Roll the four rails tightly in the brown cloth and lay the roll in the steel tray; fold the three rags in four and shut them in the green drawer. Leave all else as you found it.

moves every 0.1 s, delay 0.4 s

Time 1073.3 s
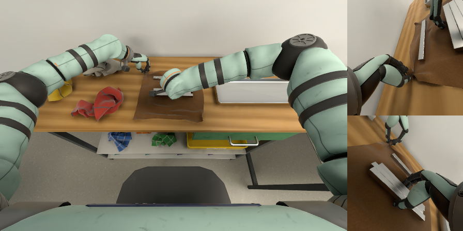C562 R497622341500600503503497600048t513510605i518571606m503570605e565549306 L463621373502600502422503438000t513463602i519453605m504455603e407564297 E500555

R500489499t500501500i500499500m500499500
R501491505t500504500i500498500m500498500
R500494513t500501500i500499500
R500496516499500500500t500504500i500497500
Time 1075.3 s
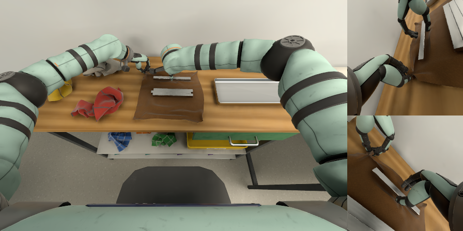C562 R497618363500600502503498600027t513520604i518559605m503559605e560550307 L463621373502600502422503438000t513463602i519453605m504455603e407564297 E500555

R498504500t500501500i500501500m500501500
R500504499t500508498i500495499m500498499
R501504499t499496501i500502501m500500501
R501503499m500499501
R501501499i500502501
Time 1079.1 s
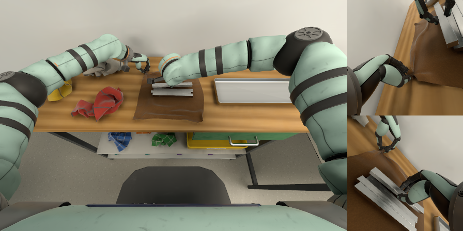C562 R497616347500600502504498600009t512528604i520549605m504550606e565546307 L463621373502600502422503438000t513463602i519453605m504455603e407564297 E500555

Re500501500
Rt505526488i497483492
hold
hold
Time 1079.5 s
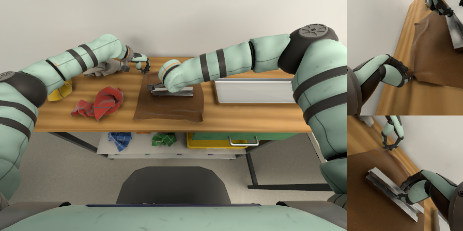C562 R497616341500600502503498600009t512528604i520549605m504550606e566545307 L463621373502600502422503438000t513463602i519453605m504455603e407564297 E500555

R501499499500502500500
R501500499500504500500
R501501500500505500500
R501500501501505500500
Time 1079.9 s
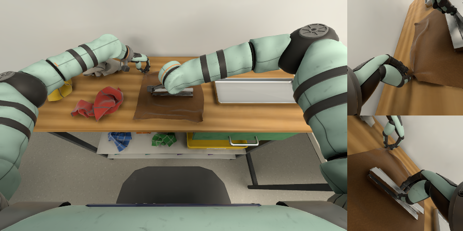C562 R497616340500600502503498600009t513528604i519549605m504550605e565545307 L463621373502600502422503438000t513463602i519453605m504455603e407564297 E500555

R500500500
R500500499
R501500498
R501500498
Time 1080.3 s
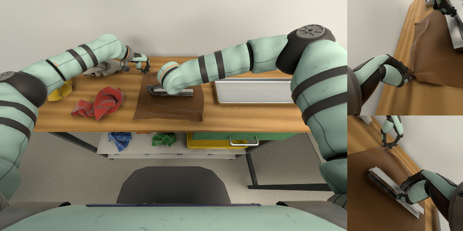C562 R497617341500600502508498600009t513528604i519549605m504550605e564545307 L463621373502600502422503438000t513463602i519453605m504455603e407564297 E500555

hold
hold
Rt504519493i498487495m500493497
Rt501507498i499495498m500498499
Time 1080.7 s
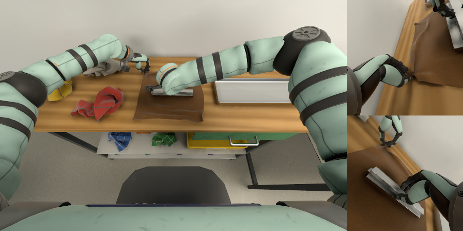C562 R497618341500600502511498599009t513528604i519549605m504550605e563546307 L463621373502600502422503438000t513463602i519453605m504455603e407564297 E500555

Rt500499500i500501500m500501500
Rt500499500i500501500m500501500
Rt500499500i500502500m500502500
Rt500498500i500502500m500502500
Rt500496500i500504500m500504500
hold
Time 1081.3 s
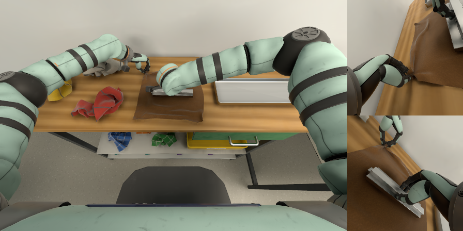C562 R497618341500600502511498599012t513526605i519550606m504552606e563546307 L463621373502600502422503438000t513463602i519453605m504455603e407564297 E500555

Rt500498500
Ri499501500
Rt500499500i499503500m499502500
hold
Ri499502500
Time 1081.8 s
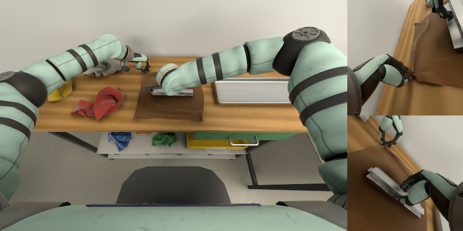C562 R497618341500600502511498599021t513522605i519555606m504556606e563546307 L463621373502600502422503438000t513463602i519453605m504455603e407564297 E500555

hold
Rt500499500
R501494499i500501500
R501489499t500499500
R500487499
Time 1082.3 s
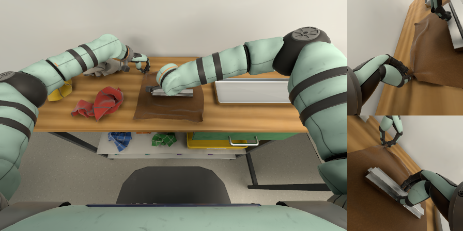C562 R497618341500600502511498599024t513521605i518557606m503558606e563546307 L463621373502600502422503438000t513463602i519453605m504455603e407564297 E500555

R501488500500499500500t500499500i500501500m500501500
R507491505500493500500
R512495510500488500500t500499500
R515496512500485500500
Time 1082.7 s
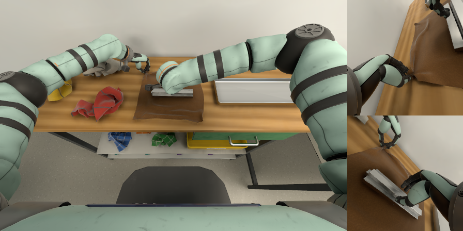C562 R497615341500600502511498599025t512521605i518558606m503558606e564544307 L463621373502600502422503438000t513463602i519453605m504455603e407564297 E500555

R515496512500484500500t500499500i500501500m500501500
R514496511500484501500
R514496511500484501500t500499500
R514497512500484500500
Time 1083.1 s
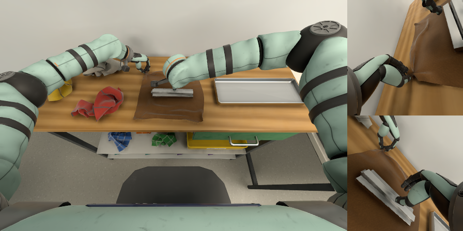C562 R500612344500600502498498600026t512520605i518559606m503559606e569543306 L463621373502600502422503438000t513463602i519453605m504455603e407564297 E500555

R514497512500485500500t500499500i500501500m500501500
R514496512500485500500m500501499
R514497512500484500500e511495496
R514499512500484500500
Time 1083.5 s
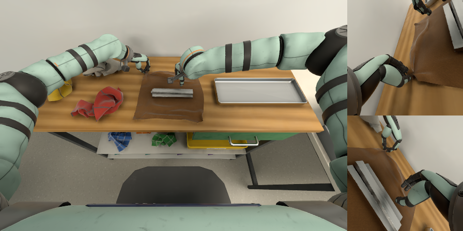C562 R506611350500600502473498596028t512519604i518560606m503560606e579544304 L463621373502600502422503438000t513463602i519453605m504455603e407564297 E500555

R513502512500485500500t501499500
R513503512500485500500
R513503512500484501500m500501500
R513503511500484501500t500499500
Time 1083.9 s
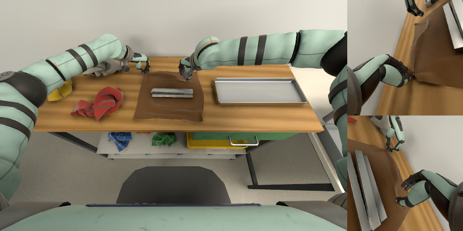C562 R512611356499600502451498587029t512519604i518561606m503560605e585542301 L463621373502600502422503438000t513463602i519453605m504455603e406564297 E500555

R513503511501485500500
R513504512501485500500
R512504512501484500500i500501500
R512504511501484500500
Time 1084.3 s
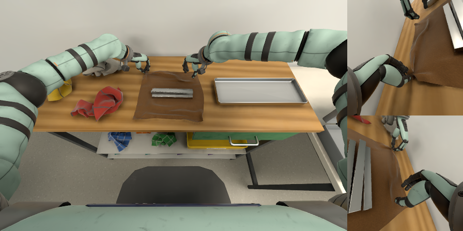C562 R518613361498600501432498573030t513518604i518561606m503561605e588543300 L463621373502600502422503438000t513463602i519453605m504455603e406564297 E500555

R511503510501485500500
R507501505500491500500
R502499501500497500500
hold
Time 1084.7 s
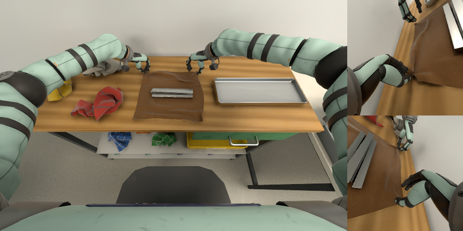C562 R523615367498600501417497556031t513517604i518561606m503561605e588550300 L463621373502600502422503438000t513463602i519453605m504455603e406564297 E500555

R500498498
R499498497501501500500t500498500i500502500m500502500
R495497493500507499500
R490495489500513499500t500498500m500502500
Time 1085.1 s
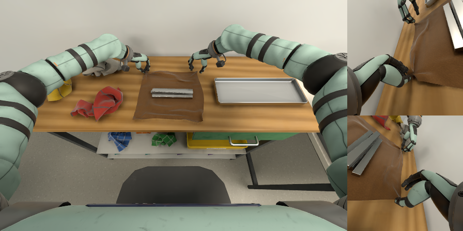C562 R526616370497600501411497546032t513517604i518562606m503561605e586556300 L463621373502600502422503438000t513463602i519453605m504455603e406564297 E500555

R488494486500515500500t500498500i500502500m500502500e502477501
R488495485500515500500t500497500m500502500
R487495485500515500500t500497500i500503500m500503500
R487495485499515500500m500502500
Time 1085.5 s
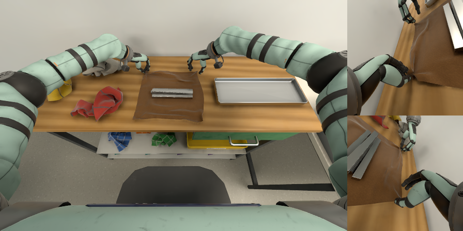C562 R524615368498600501415498552035t513516604i518563606m503563605e587554300 L463621373502600502422503438000t513463602i519453605m504455603e406564297 E500555

R488495486499516500500t500497500i500503500m500503500
R488495486500516500500
R487494486500516500500t500497500i500503500m500503500
R487495485500515500500
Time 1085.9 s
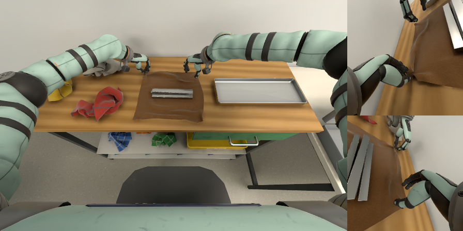C562 R518614362499600502431498572040t513513604i518566606m503566605e587541301 L463621373502600502422503438000t513463602i519453605m504455603e407565297 E500555

R487497485500515500500t500497500i500503500m500503500
R487499486500515500500
R486500486500514500500t500497500i500503500m500503500
R486501486500513500500t500497500
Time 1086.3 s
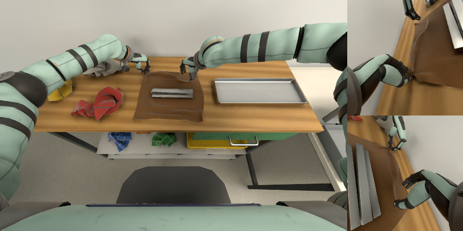C562 R513612357499600502448498585045t512510604i518569606m503569605e585538301 L463621373502600502422503438000t513463602i519453605m504455603e407564297 E500555

R487500486501513500500t500497500i500503500m500503500e483500505
R487500485501514500500t500497500e481499505
R487500485500514500500t500497500i500503500m500503500
R487501485500514500500t500497500m500503500
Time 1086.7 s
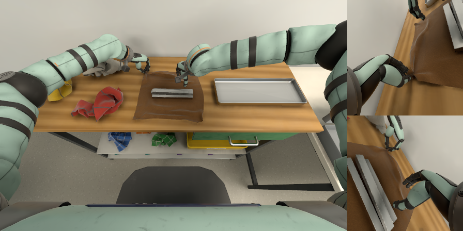C562 R507613351500600502468498595051t512508605i518572606m503572605e581539303 L463621373502600502422503438000t513463602i519453605m504455603e407564297 E500555

R487501486500514500500t500497500i500503500
R488501487500513500500
R493504491500508500500
R498508495
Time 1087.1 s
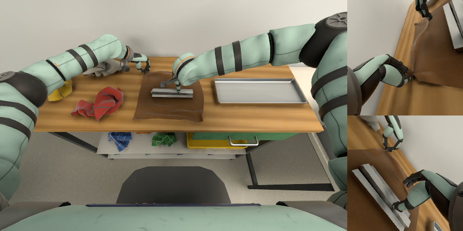C562 R501613345500600503488497599058t512504605i518575606m503575605e573539305 L463621373502600502422503438000t513463602i519453605m504455603e407564297 E500555

R500510498
R501509498
R501505499
hold
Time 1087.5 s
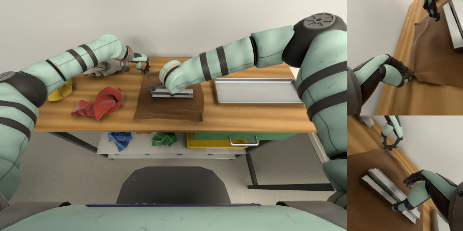C562 R497616341500600503503497600062t512502605i518577606m503576605e564541307 L463621373502600502422503438000t513463602i519453605m504455603e407564297 E500555

hold
hold
R501501498t500501500i500501500m500499500
R501504498t501505500i500498500m500498500
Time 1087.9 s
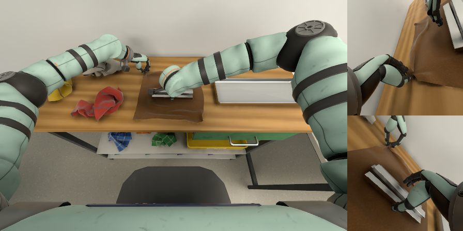C562 R497619341500600503503497600062t512502605i518577606m503576605e563543307 L463621373502600502422503438000t513463602i519453605m504455603e407565297 E500555

R501505499t500502500i500500499
R500504499t500502500i499500500
Rt500499500i500499500
R501499499
R501499499t500502500m500497500
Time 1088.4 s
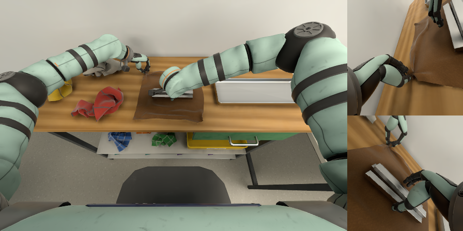C562 R497621340500600502503498600059t513504605i518576606m503575605e563545307 L463621373502600502422503438000t513463602i519453605m504455603e407564297 E500555

Rt500503500i500496500m500496500
hold
Rt500502500i500496500
Rt500504500i500499500m500499500
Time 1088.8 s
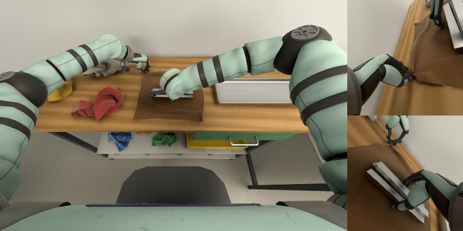C562 R497622340500600503503497600058t513504605i518575606m503574605e563545307 L463621373502600502422503438000t513463602i519453605m504455603e407564297 E500555

Rt500501500i500499500
Rt500504500i500498500m500498500
R501499500t500508500i500494500m500496500
Rt500509500
R500498500t501511498i500493499m500496499
R500498501t500505499i500496499m500498499
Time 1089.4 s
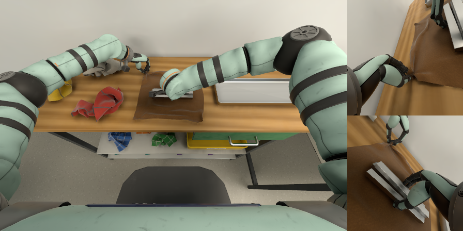C562 R497622340500600503503497600049t513509605i518571606m503570605e563545307 L463621373502600502422503438000t513463602i519453605m504455603e407564297 E500555

Rt500497500i500499500m500499500
R501498500t500498500m500499501
R501498500t500503500i500498500m500500501
Rt500509499i500494499m500499500
